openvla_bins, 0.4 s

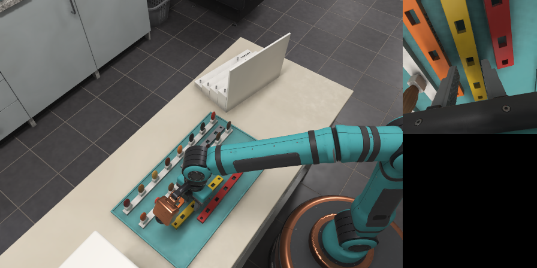R -32 232 1132, -10 66 75, 74 55 -39, 34. Base. Camera 1096, 0 -58 -81

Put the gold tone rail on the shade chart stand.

129 132 133 128 128 128 78 128 128 128
